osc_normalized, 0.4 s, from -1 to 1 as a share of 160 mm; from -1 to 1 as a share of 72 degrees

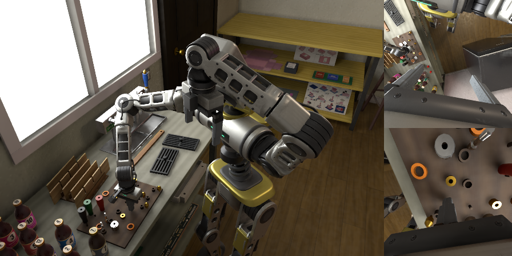R 392 -237 32, 1 0 -100, 55 -84 0, 0. L 280 136 643, 0 0 -100, 0 100 0, 110. Base. Camera 665 661 1124, -45 -67 -59, -82 57 -1

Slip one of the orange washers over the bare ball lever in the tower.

[0.148, 0.276, 0.190, 0.000, 0.000, 0.000, 1.00, 0.000, 0.000, 0.000, 0.000, 0.000, 0.000, -1.00, 0.000, 0.000, 0.000]
